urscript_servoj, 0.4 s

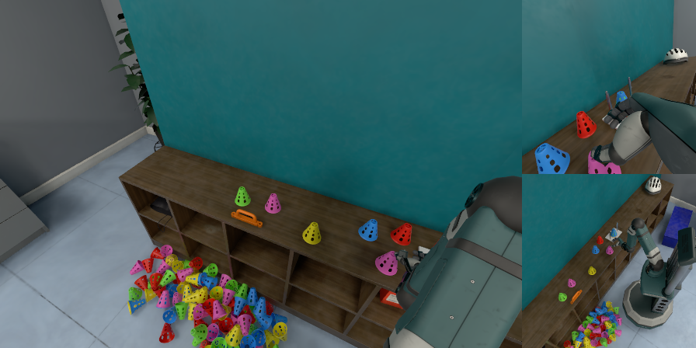R joints 39 41 139 -62 67, 467 -288 126, 81 5 -58, 6 -100 1, 46, tips 15 17 125, 21 77 125, 4 77 125. Torso joints 515. Base. Camera 25 177 834, 76 4 -65, 5 -100 0
servoj([0.6890, 0.7115, 2.4221, -1.0843, 1.1616])
rq_move(134)
set_thumb([0.015, 0.017, 0.125])
set_index([0.021, 0.077, 0.125])
set_middle([0.004, 0.077, 0.125])
set_torso([0.515])
set_base([0.000, 0.000, 0.0000])

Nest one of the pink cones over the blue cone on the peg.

servoj([0.6719, 0.7290, 2.4316, -1.1103, 1.1649])
set_thumb([0.016, 0.016, 0.125])
set_middle([0.004, 0.078, 0.125])
set_base([0.000, 0.000, -0.0003])
